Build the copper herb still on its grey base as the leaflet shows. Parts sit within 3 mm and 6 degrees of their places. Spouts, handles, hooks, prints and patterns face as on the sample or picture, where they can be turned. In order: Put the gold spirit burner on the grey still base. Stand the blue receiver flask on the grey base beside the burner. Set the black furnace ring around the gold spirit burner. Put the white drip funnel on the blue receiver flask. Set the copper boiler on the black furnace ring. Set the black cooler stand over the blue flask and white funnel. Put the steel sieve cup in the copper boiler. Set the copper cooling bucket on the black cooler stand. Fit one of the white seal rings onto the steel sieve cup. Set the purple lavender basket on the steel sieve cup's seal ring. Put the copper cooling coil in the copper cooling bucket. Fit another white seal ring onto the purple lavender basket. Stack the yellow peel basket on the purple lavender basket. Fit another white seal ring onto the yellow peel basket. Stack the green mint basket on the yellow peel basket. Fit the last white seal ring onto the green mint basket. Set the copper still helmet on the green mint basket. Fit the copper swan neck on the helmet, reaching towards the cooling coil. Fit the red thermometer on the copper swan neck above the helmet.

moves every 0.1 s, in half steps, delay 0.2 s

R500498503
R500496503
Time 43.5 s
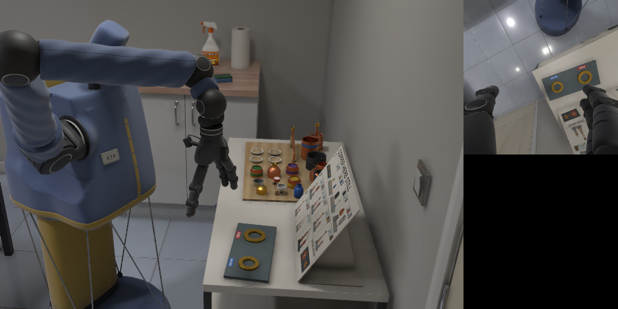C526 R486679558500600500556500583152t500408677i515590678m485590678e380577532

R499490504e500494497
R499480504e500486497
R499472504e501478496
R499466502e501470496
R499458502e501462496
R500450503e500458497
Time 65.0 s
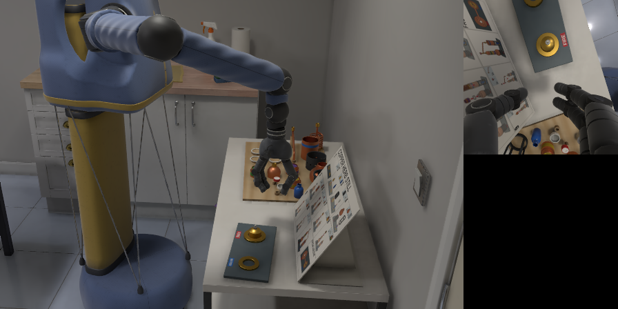C526 R539712630501599489411506545048t500464676i515535678m485535678e456577593

R526492546494464500500e542484531
R527492548494464500500e543486533
R526490546493462502500
R527490545494462500500
R526492546494464500500
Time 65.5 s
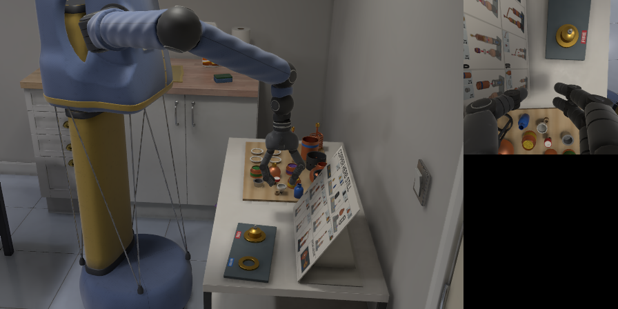C526 R546710642505599485401507512048t500464676i515535678m485535678e467573602

R526492546494464500500
R527492548494462500500
R527492545494462500500
R527494545493464502500
R526498546493464502500e530522521
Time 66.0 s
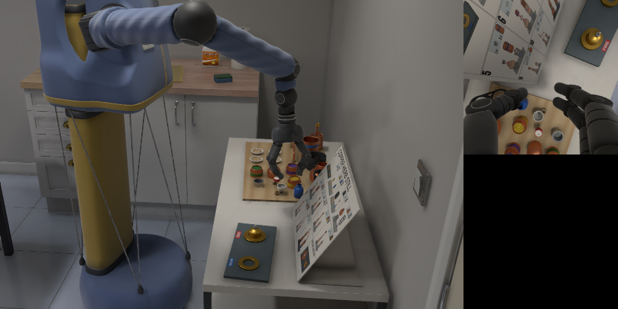C526 R554709654509598482403505476048t500464676i515535678m485535678e476571610

R526506546494462500500e525532514
R526514544494462500500
R529528546494464500500
R527544548494466500500
R519554536497476500500
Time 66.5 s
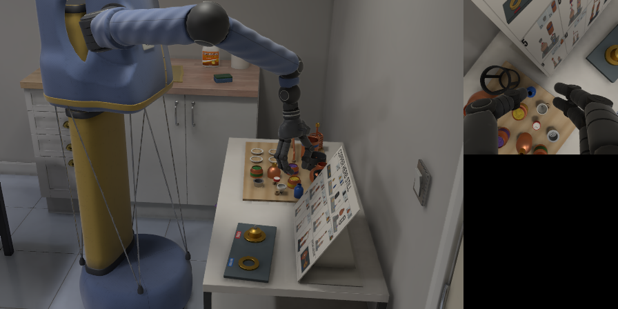C526 R562711665514597480417501445048t500464676i515535678m485535678e485575617

R510552522498486499500
R501538508
R497518503501498498500
R499504502
hold
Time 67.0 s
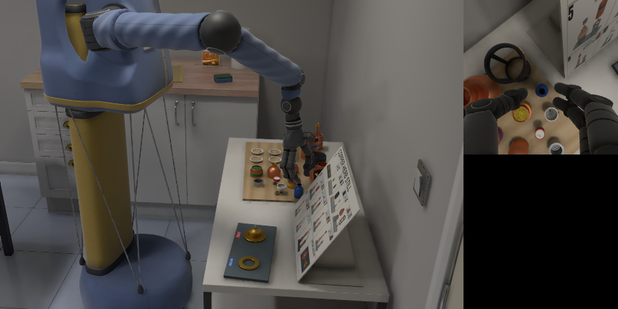C526 R566724671517597481426499432048t500464676i515535678m485535678e490582621

hold
hold
hold
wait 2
R497504500m500499500
R496516502t500505499i500496499m500495499
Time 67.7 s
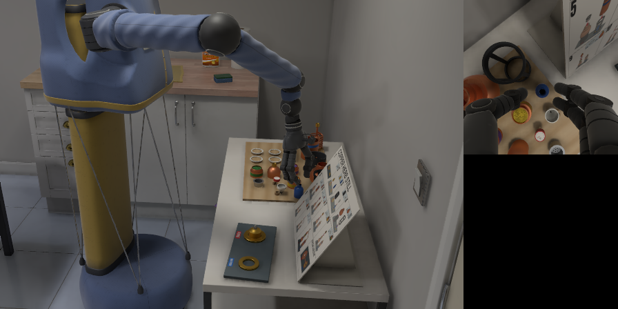C526 R565724671517597481427500432048t500464676i515535678m485535678e490582621

R496534502497500500500t500501500i500499500m500499500
R497544503t500506499i500496499m500495499e512532508
R499542502t500500501i500499501m500499501e509530505
R499534502t500503500i500498500m500497500e504526501
R499520502t500499501i500500501m500501501e501520498
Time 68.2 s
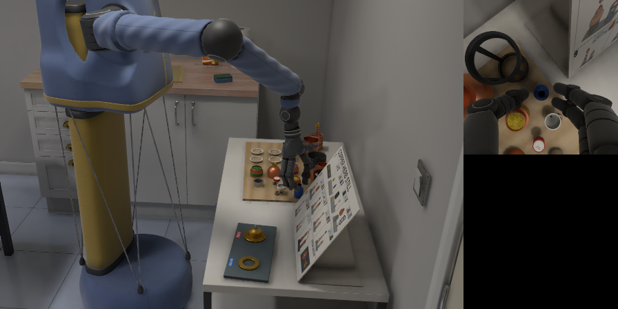C526 R565734671517597480427499432040t500468676i515532677m485531678e492588622

R497510503m500501500e502510501
hold
hold
hold
hold
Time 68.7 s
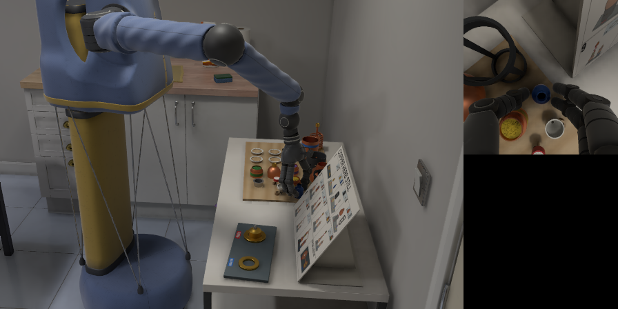C526 R565737671517597480427499432041t500467677i515532678m485531678e493590623

Rt500504500i500496500m500496500
Rt500505500i500495500m500495500
Rt500505500i500495500m500495500
Rt500505500i500495500m500495500
Rt500505500i500495500m500495500
Rt500505500i500495500m500495500
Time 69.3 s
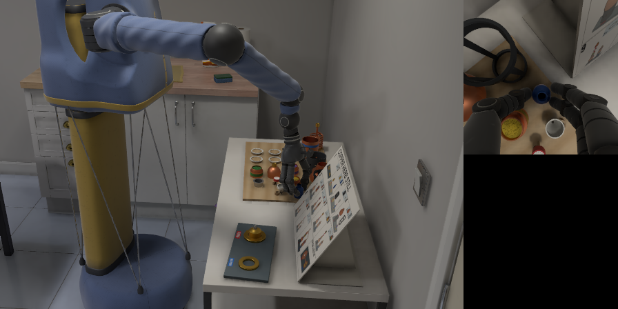C526 R565737671517597480427499432030t500473677i515526678m485526678e493590623

Rt500501500i500499500m500499500
Rt500505498i500496499m500496499
Rt500509496i500493497m500493497
Rt500512496i500491497m500491497
Ri500491497
Rt500512496i500491497m500491497
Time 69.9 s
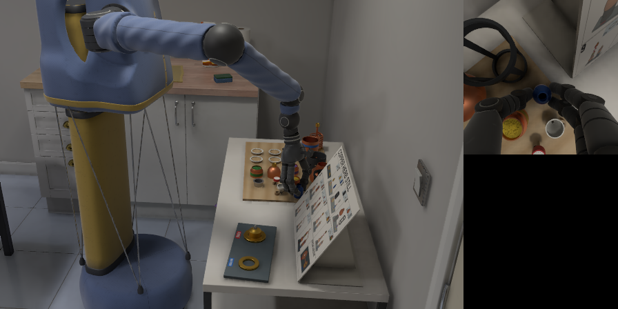C526 R565737671517597480427499432025t500476676i515524678m485524678e493590623

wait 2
R499486502
R499470502
R497444500500502500500
R495422496500504500500
R491404486500510500500
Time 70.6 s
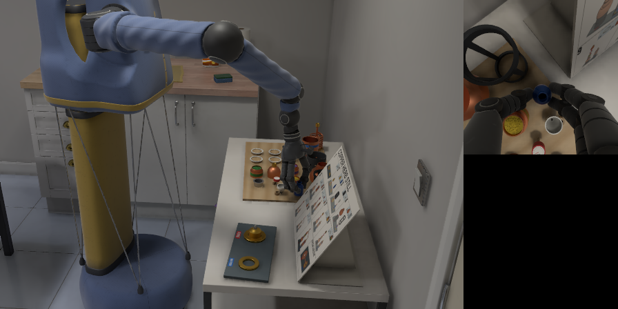C526 R565731671517597480426499432025t500476676i515524678m485524678e492586622

R487396475500516500500e470438482
R476406455499522502500
R467424434500526503500
R459460416500530503500
R456490405499530502500
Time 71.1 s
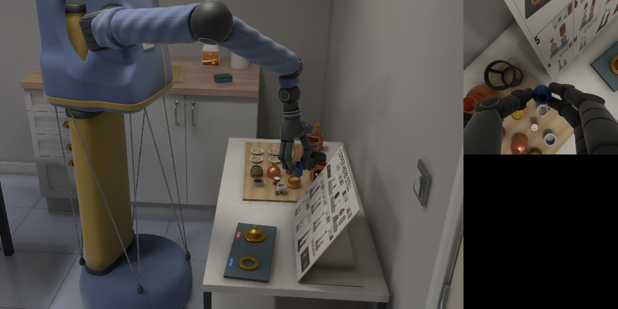C526 R560708661514597478417500445025t500476676i515524678m485524678e481571614

R452510402499530502500e447514451
R452516402499530502500e447514454
R451518404499530502500e446516455
R451518404499530502500e446524455
R450516403499530502500e446524458
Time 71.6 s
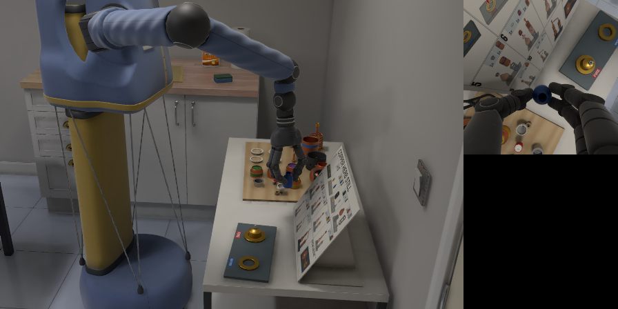C526 R547710634507597476405499470025t500476676i515524678m485524678e466573601

R452518402500530500500e448522462
R452518402500530500500e447522464
R451518404499530502500e445520465
R451518404497530500500e450524469
R454518404497530500500e454524473
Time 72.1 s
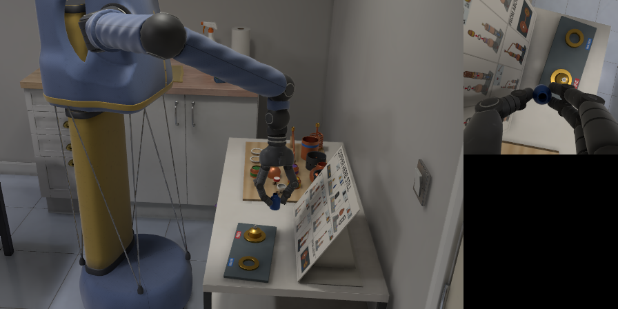C526 R534715608499597475400498498025t500476676i515524678m485524678e451578590

R452516402499530502500e451522473
R451518404500528500500e454524476
R453520405498524499500e458522479
R456524408497518500500e456540477
R464524426499510502500e456554477
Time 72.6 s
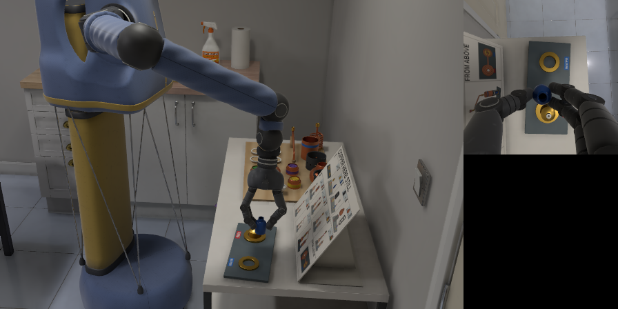C526 R521722581492597476403498524025t500476676i515524678m485524678e437583583

R471528445500506500500e471542485
R481526467
R490524484
R497518497
R499512502
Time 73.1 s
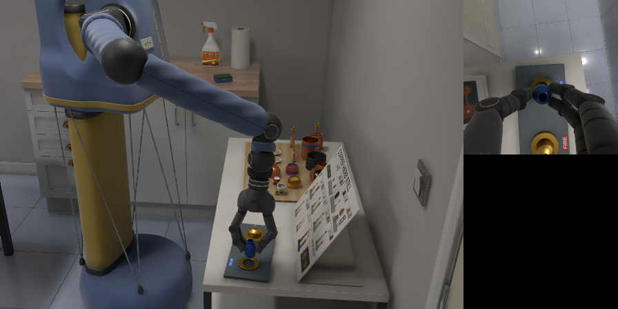C526 R514729568490597477404497529025t500476676i515524678m485524678e430590580

hold
hold
hold
hold
hold
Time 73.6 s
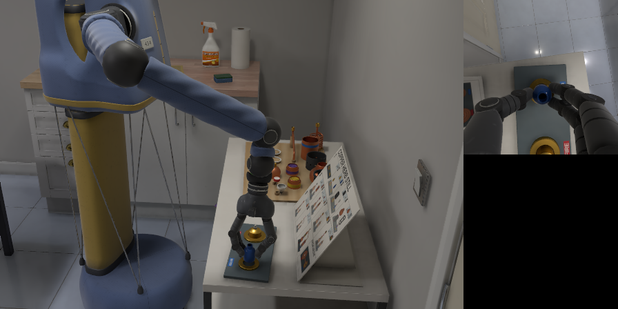C526 R514731567491597477404498529025t500476676i515524678m485524678e430592580

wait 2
R497504503
R497510503e498522499
R499514504501498498500e497530497
R497516503e497530497
R499512502e503522500
R500506503e504514501
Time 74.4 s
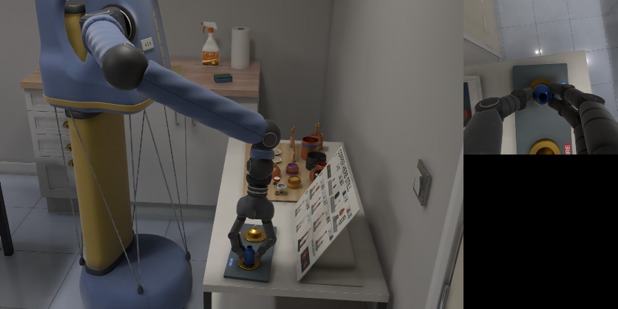C526 R514734567491597477404498528025t500476676i515524678m485524678e429596579

R499500504e504508501
Re504506501
hold
hold
Rt500509497i500493498m500493498
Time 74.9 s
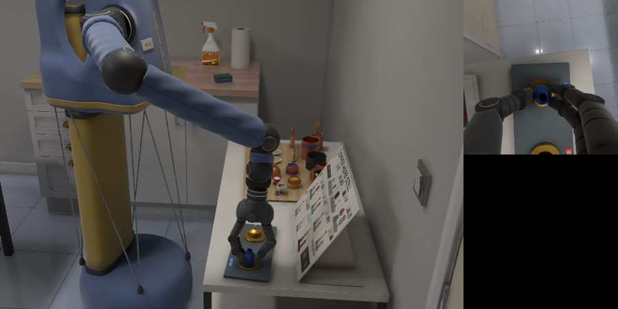C526 R514736567491597477404498528025t500476676i515524678m485524678e429597579

Rt500503499i500498499m500498499
Rt500499500i500501500m500501500
Rt500498500i500502500m500502500
Rt500497500i500503500m500503500
Rt500496500i500504500m500504500
Rt500494500i500506500m500506500
Ri500504500
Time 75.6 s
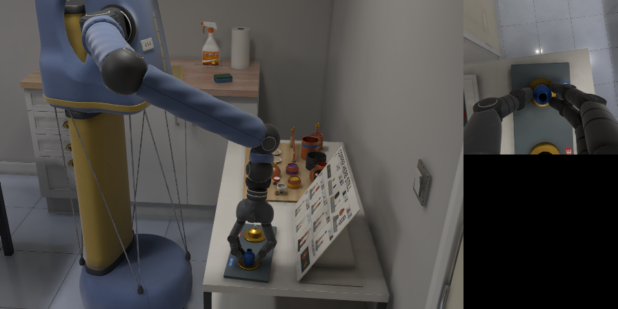C526 R514736567491597477404498528032t500472676i515527678m485527678e429597579

hold
Rm500501500
Rt500499500
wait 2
R499484502t500492500i500509500m500508500
R499468502t500483500i500517500m500517500
R500440503t500477500i500523500m500523500
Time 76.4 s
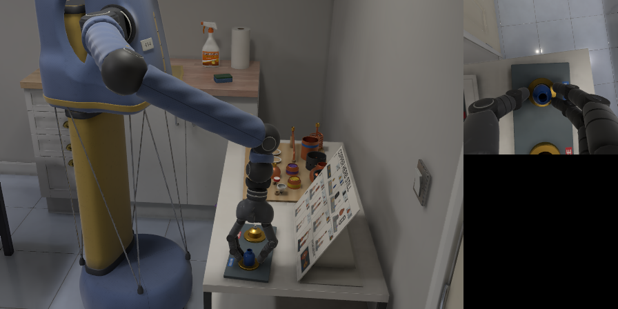C526 R514736567491597477404498528042t500467677i515531678m485532678e429597579

R500418506
R509404524
R520404547
R532418570500502500500e533464513
R540434585502502501500e549464519
